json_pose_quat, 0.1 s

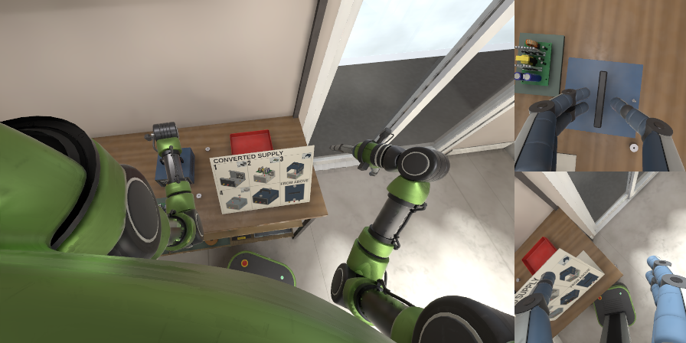R 522 -162 1239, 42 6 -91, -18 -97 -14, 126, tips 0 -75 146, 12 74 147, -12 74 147. L 428 564 1021, -22 27 -94, 89 45 -8, 30, tips 0 23 145, 12 -23 146, -12 -24 146. Base. Camera 93 22 1824, 43 15 -89, 33 -94 0
{"right": {"position": [0.522, -0.162, 1.239], "rotation": [0.052, -0.971, 0.105, -0.211], "gripper": 0.126, "thumb": [0.000, -0.075, 0.146], "index": [0.012, 0.074, 0.147], "middle": [-0.012, 0.074, 0.147]}, "left": {"position": [0.428, 0.564, 1.021], "rotation": [0.169, -0.519, -0.836, -0.059], "gripper": 0.030, "thumb": [0.000, 0.023, 0.145], "index": [0.012, -0.023, 0.146], "middle": [-0.012, -0.024, 0.146]}, "base": [0.000, 0.000, 0.000]}

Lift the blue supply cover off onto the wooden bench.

{"right": {"position": [0.522, -0.161, 1.239]}, "left": {"position": [0.428, 0.564, 1.002], "rotation": [0.171, -0.518, -0.836, -0.059], "gripper": 0.023, "thumb": [0.000, 0.019, 0.145], "index": [0.012, -0.019, 0.146], "middle": [-0.012, -0.020, 0.146]}}
